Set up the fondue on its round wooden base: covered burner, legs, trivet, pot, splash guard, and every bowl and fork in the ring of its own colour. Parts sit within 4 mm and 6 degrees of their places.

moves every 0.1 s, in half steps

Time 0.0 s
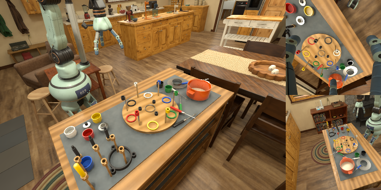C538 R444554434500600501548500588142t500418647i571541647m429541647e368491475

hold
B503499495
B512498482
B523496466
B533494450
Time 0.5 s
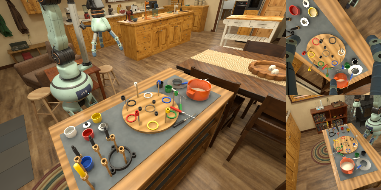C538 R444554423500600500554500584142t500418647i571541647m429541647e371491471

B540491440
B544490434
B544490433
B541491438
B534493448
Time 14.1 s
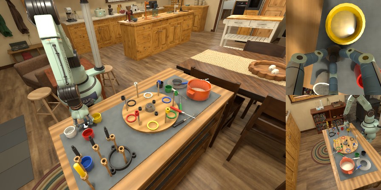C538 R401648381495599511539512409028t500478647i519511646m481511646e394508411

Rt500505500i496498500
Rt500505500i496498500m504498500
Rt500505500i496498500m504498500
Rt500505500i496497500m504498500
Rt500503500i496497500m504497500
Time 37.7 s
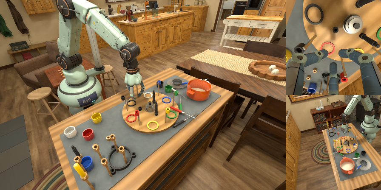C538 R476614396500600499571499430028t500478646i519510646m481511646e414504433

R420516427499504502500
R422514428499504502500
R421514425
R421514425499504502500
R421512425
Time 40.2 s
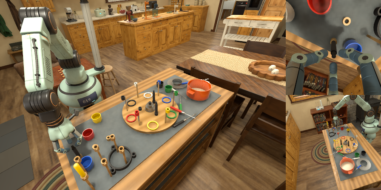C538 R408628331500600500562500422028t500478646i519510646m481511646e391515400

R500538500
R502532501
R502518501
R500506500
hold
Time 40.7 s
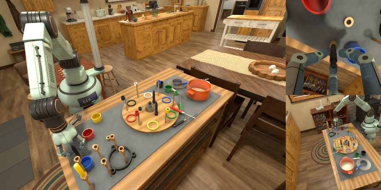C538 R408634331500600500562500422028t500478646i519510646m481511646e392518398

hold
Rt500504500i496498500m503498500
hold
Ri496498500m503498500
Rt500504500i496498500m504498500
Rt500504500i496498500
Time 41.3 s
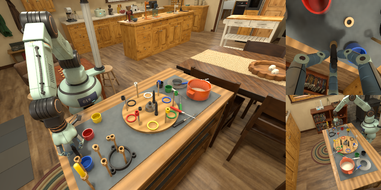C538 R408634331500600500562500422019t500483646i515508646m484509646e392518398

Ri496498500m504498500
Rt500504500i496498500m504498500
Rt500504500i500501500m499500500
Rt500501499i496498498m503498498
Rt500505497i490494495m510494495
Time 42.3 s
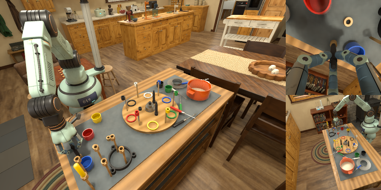C538 R408630331500600499562500422011t500487646i511506646m487507646e392517399

R518448520
R538456541500496500500
R556464562500494500500
R568468573502494501500
R572472578502494501500
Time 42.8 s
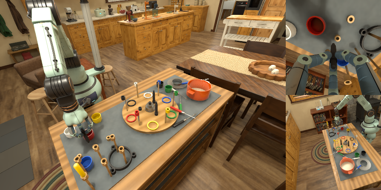C538 R421620346499600499565500424011t500487646i511506646m487507646e395508410

R574476579500492500500
R575482577501494498500
R578486577503494499500
R578490577503494499500
R577494578501494498500
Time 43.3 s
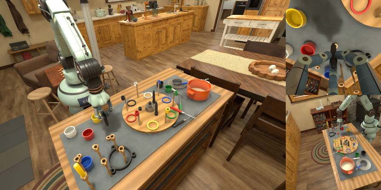C538 R442616367499600500569500428011t500487646i511506646m487507646e400503422

R578496579501494498500
R578496579
R577498578500496500500
R577498578500496500500
R577500578501496498500
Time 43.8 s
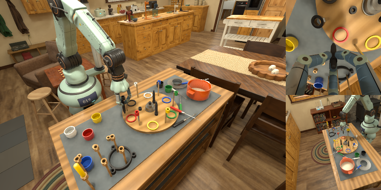C538 R464615388499600499572500431011t500487646i511506646m487507646e407502430

R578504577501496498500
R575512573503496499500
R571520568
R555530552501498498500
R536532533
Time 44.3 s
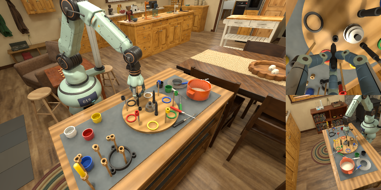C538 R481621405499600499574500433011t500487646i511506646m488507646e418506435

R517520515
hold
hold
hold
R500506500
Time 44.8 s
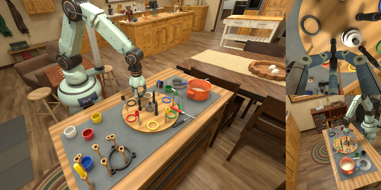C538 R483623406500600500574500433011t500487646i511506646m487507646e420508435

R500512500i484493491
R500514500
R500514500
R500516500
R498516499
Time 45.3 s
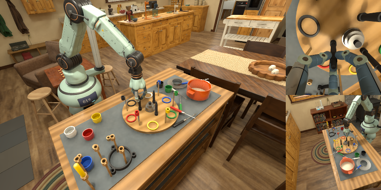C538 R483627406500600500574500433011t500487646i511506646m487507646e422509434

R498516499
R500516500m517493490
hold
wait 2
Rt500505497i492496496m509496496
Rt500499500i499500500m500499500
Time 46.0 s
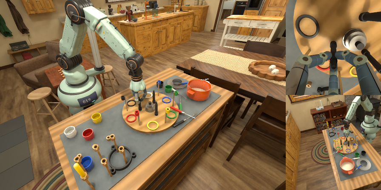C538 R483630406500600500574500433011t500487646i511506646m488507646e423511434

R500498500t500498500i502501500m498501500
R500492500t500496500i503502500m497502500
R500464500t500490500i510506499m491506499
R499436497500502500500t500488501i511507500m490506500
R497418486499508502500i509505500m493504500
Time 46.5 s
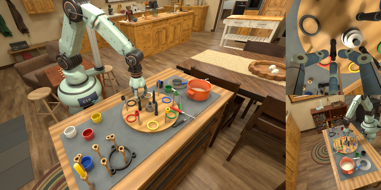C538 R483622406500600500574500433030t500477646i519511646m480512646e420507435

R491416469497518501500i504503501
R483424443496528502500i501501500
R477438421496534502500
R476458404496538502500
R476478395493538503500
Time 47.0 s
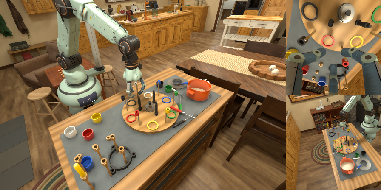C538 R478604389498600497554499416038t500473647i523514646m477513646e413504433

R478496392493538503500
R480508393493538503500
R487520397493538503500
R495530406495538501500
R504542419495538501500
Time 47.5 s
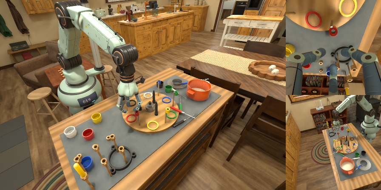C538 R473606361493600494521496402038t500473647i523514646m477513646e417514419

R511552427492538502500
R518562439492538502500
R520568447495538501500
R519574448495538501500
R515578451492538502500
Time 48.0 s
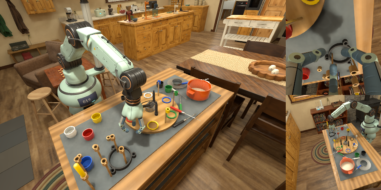C538 R477623344488599493485491402038t500473647i523514646m477513646e426534407

R506580450492536502500
R498578448495534501500
R491566453496528500500
R488552462496520500500
R491528480
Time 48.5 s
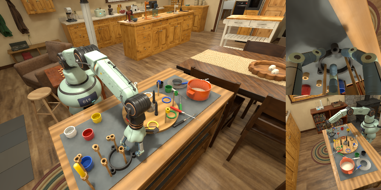C538 R476642331484598492458486411038t500473647i523514646m477513646e430556398

hold
hold
R500500500
R500504500
R498516499
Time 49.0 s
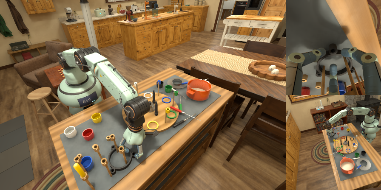C538 R475643331484598492457486411038t500473647i523514646m477513646e430556398

R497530498
R495534497
R495530497500502500500
R496520500
hold
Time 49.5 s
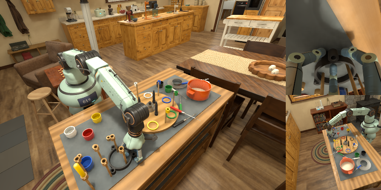C538 R474650330484598492456486411038t500473647i523514646m477513646e430560397

hold
hold
hold
hold
hold
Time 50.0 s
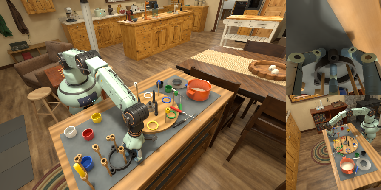C538 R474650330484598492456486411038t500473647i523514646m477513646e430560397

hold
Rt500499500
hold
hold
hold
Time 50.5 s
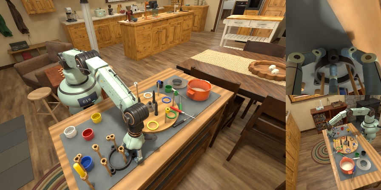C538 R474650330484598492456486411038t500473646i523514646m477513646e430560397

hold
Rt500503500i497498500m502499500
Rt500504500i496498500m504498500
Rt500505500i496498500
Rt500505500i496498500m504498500
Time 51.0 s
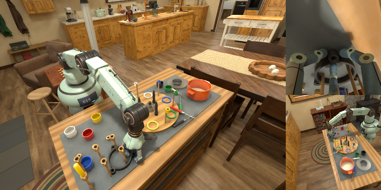C538 R474651330484598492456486411030t500477646i520512646m480512646e430560397

Rt500505500i496497500m504498500
Rt500505500i496497500m503498500
Rt500505500i496497500m504498500
Rt500499500i500499500m504498500
Rt500508496i490494495m509495495
Rt500518490i478487486m521488486
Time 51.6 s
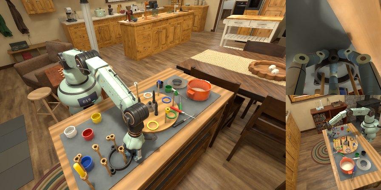C538 R474651330484598492456486411021t500482646i516509646m484509646e430560397

Rt500523487i473484481m526485481
R503490502500496500500t500519490i477487485m522487486
R504478505500494500500m521487486
R506470506498490499500t500521489i476484483m524485483
R505470508497488501500t500523487i473482480m528483479
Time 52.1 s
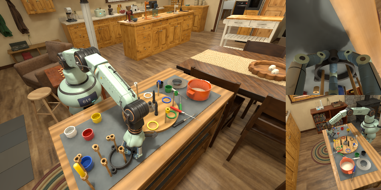C538 R475647331485598490461485409019t500483645i514510645m484509646e430557398

R504468509497488501500t500525485i471481477m531482475
R501470510497488501500m532482475
R499480506497492501500
Ri473479477m529483478
R500500500t500526485m525485481
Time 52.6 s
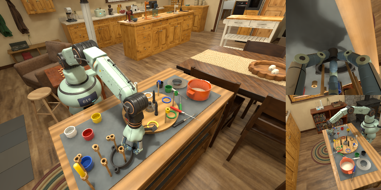C538 R475642332486598488468484407016t500483645i513510645m488507644e429550400

R500500500
hold
R497500505500494500500i474478477
R496500511500484500500
R492498516500476500500
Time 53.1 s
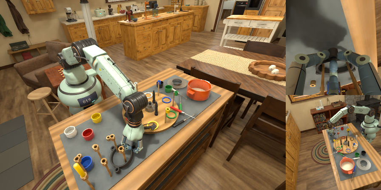C538 R475642334486598487475484405016t500483646i513510645m488507644e429548401

R490496517501472498500
R487494513500470496500i474477477
R487494511501468494500
R487494511503468495500i475476477
R488494509503468495500
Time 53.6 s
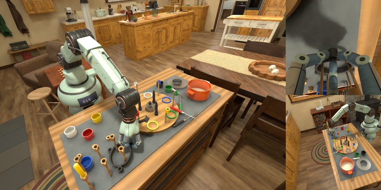C538 R472641338494599486502486401016t500483646i512510645m487507644e425538403

R487494506502468497500
R485496505502466497500
R485498505502466497500i476475477m526487481
R486498508501466498500
R486498508500468500500
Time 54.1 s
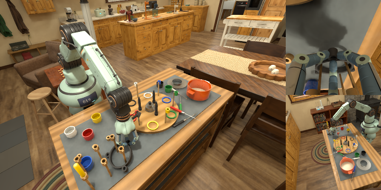C538 R468640340500599486532487406016t500483646i513509645m488507644e421532404

R488498509500468500500
R489500510500466500500m524486482
R491500511500468500500
R491502511497468501500i476474476m525487482
R493504512495468501500
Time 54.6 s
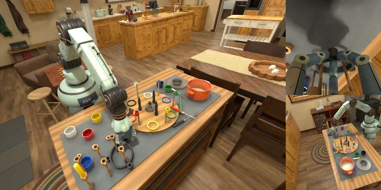C538 R465640343504599486559486420016t500483646i513509645m488507644e419528405

R492508514493468503500
R492510514491468504500m524487483
R491514511485472505500
R492518509483476506500
R494522510480480507500
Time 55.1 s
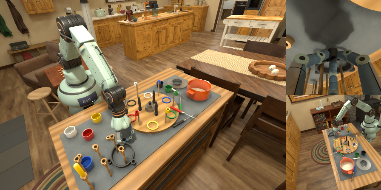C538 R463644345503596474578481440016t500482646i513509645m488507644e419525408

R498524511480486507500t500527484i477473476m523488483
R498522511482490503500
R501520510485492502500
R502512508490492501500
R501508505495492501500m522488484
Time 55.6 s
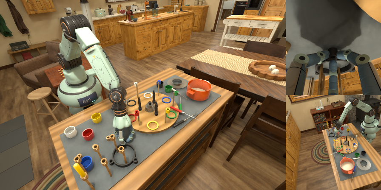C538 R463649347502592460583476450016t500482646i513508645m488506644e422525411

R501502505
R501502503
hold
hold
Rt500524486i479476480m519490488
Rt500510496i490491494m508496496
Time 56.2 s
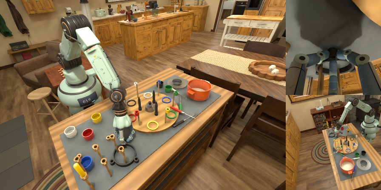C538 R463650347502591459584476451016t500482646i514508645m488507644e422525411

Rt500499500i501500500m499500500
R500498500t500497500i502501500m497501500
Rt500496500i504502500m496503500
Rt500491499i510505500m489507501
Rt500491500m490506502
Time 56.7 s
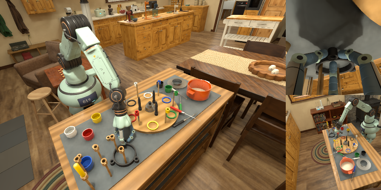C538 R463649347503592460584476451026t500476646i518511646m484509644e422525411

Rt500495500m492505502
hold
R503490499503500499500i501501501m498501501
R508474495506498501500
R514468485514498504500
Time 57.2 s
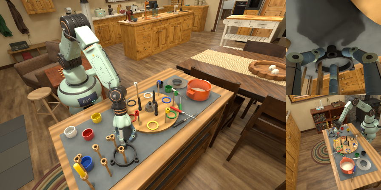C538 R463647347503592462584477451041t500471646i525515647m476514647e421524411

R523472477524496507500
R528482472530494508500
R531488472533494508500
R531496475531494507500
R529502475527494505500
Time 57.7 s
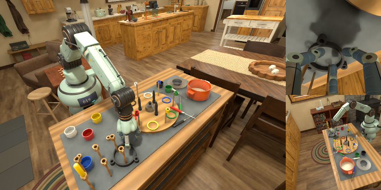C538 R471642341498599488587496451042t500471646i525515647m475514647e423534404

R522510478523494504500
R516514484517496503500
R510512492509498501500
hold
hold
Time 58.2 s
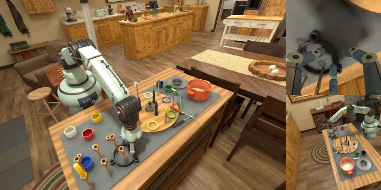C538 R475644338496600501589504454042t500471646i525515647m475514647e426547398

Rt500496501i503501500m497502500
Rt500484501i513507500m486508500
R500500500500498500500t500473500i523513500m476514500
Rt500466500i531518500m469518500
Rt500463499i534520499m466520499
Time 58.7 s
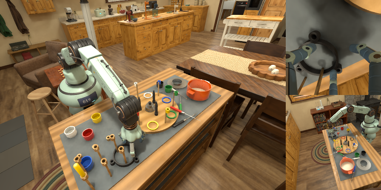C538 R475644338496600501589504455090t500446647i545526648m455526648e426547398

R500502500t500476500i525514499
R500512500499498502500
R500524500t500494499
R500528500500500500500
R500526500t500498499
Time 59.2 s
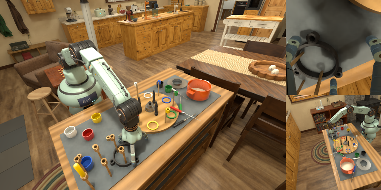C538 R475648338495600501590504456142t500419647i570540647m431540646e427549398

R500516500
Rt500501500
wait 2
Rt500506500i496498500m505497500
hold
Rt500505500i496498500
Rt500503500i497498500m504498500
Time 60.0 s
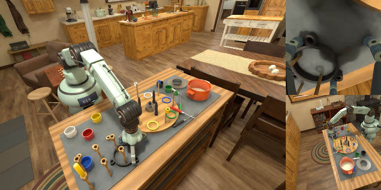C538 R475650338496600501589504456133t500426647i565538647m436537647e427550398

Ri496498500m504497500
Rt500502500m504497500
Rt500503500i497498500m504498500
Rt500503500i497498499m500501500
Rt500503500i497498499m499500500
Rt500498500i497498499
Ri495497500
Ri495497500
Ri495497500
